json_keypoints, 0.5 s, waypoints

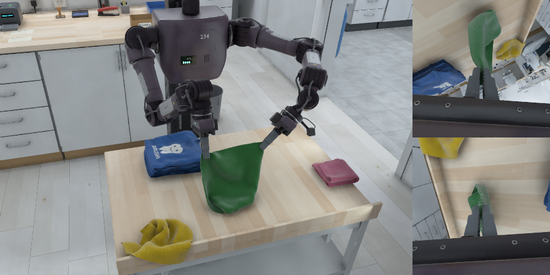R 617 -100 974, 37 0 -93, -93 1 -37, 4. L 622 99 975, 13 -75 -65, 85 -25 46, 5. Base. Camera 1555 -391 1713, -79 25 -56, 29 96 2
{"right": {"points": [572.7, -99.0, 1085.9, 628.4, -99.8, 978.9, 606.1, -99.5, 970.0]}, "left": {"points": [606.5, 188.9, 1052.8, 632.6, 96.1, 980.2, 611.5, 102.4, 968.8]}, "base": [0.0, 0.0, 0.000]}

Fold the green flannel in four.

{"right": {"points": [571.7, -99.0, 1137.4, 625.9, -99.7, 1029.8, 607.3, -99.5, 1022.4]}, "left": {"points": [606.6, 188.9, 1105.0, 633.5, 95.8, 1032.8, 610.8, 102.6, 1020.6]}, "base": [0.0, 0.2, 0.000]}
